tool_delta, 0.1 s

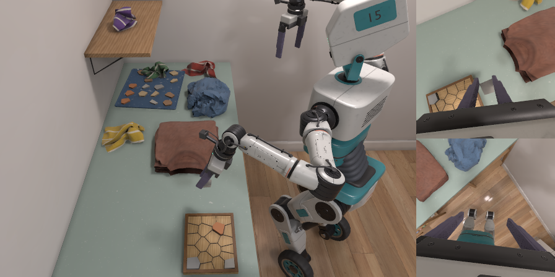R 355 685 1351, 0 100 0, 72 0 69, 128. L -21 920 798, -40 91 10, 26 1 97, 39. Base. Camera 1060, 0 67 74, 100 0 0

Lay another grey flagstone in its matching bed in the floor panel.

R500500500 L499491503500500500461 B500500500
